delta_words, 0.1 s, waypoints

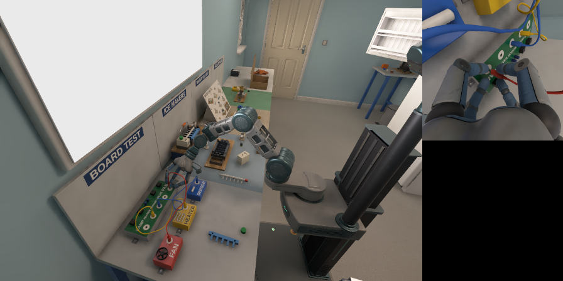R -188 754 696, -54 67 -51, -82 -56 12, 30, tips 0 -25 157, 24 0 156, 0 24 156, -23 0 157. Base. Camera 824, 1 57 82, 100 -2 0

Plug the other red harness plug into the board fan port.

R left 4 up 8 near 5 tipaway 4 cw 1 tipright 7 open 10t500496500i505500502m500505501r494500501 B501500500
